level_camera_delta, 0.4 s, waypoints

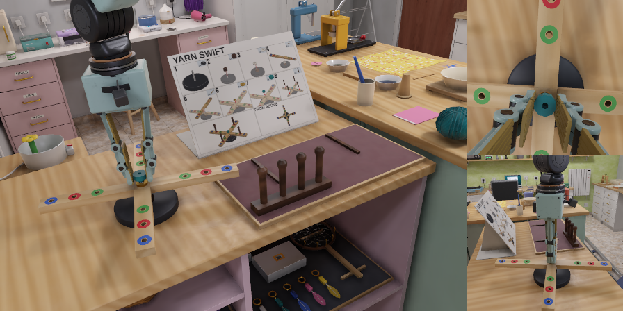R -250 452 768, 0 100 0, -99 0 -14, 30. Camera 555, -4 49 87, 100 8 0

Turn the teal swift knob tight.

R500500500500577500494
